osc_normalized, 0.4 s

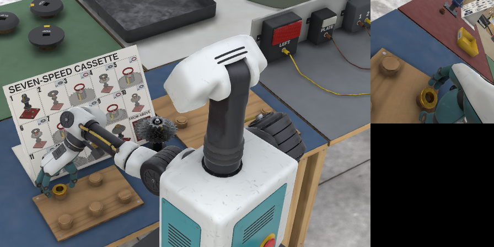R 585 -40 36, 1 2 -100, 29 96 2, 53, tips 15 13 124, 23 81 125, 6 81 125, -10 40 66, -22 39 60. Base. Camera -472 590 1296, 52 -56 -65, -71 -70 3

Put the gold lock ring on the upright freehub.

[0.000, 0.000, 0.000, 0.000, 0.000, 0.000, 0.27, 0.000, 0.052, -0.002, 0.001, -0.034, 0.001, 0.000, -0.033, 0.001, -0.001, -0.001, -0.012, 0.005, 0.001, -0.011, 0.000, 0.000, 0.000]
